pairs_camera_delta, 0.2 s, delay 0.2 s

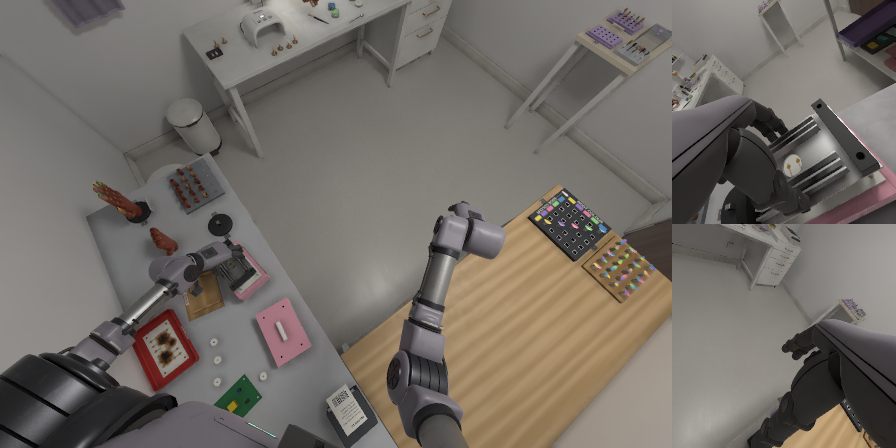R 337 7 788, 0 36 93, 38 -86 34, 96, tips 15 -12 123, 26 105 124, 5 106 125, -16 106 122, -40 102 103. L -364 137 921, 0 36 93, -71 65 -25, 73, tips 15 -2 125, 24 -90 126, 5 -90 126, -12 -43 56, -28 -40 51. Base. Camera 1052, 0 -36 -93

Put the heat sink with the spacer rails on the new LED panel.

R: position x=+0 y=+0 z=+0 | L: position x=+0 y=+3 z=+7 grip=-15 thumb thumb_x=+1 thumb_y=-26 thumb_z=-1 index index_x=-1 index_y=+12 index_z=+0 middle middle_x=+0 middle_y=+14 middle_z=-1 ring ring_x=+0 ring_y=+0 ring_z=+0 little little_x=+0 little_y=+1 little_z=+0 | base forward=+0 left=+0 turn_left=+0.0
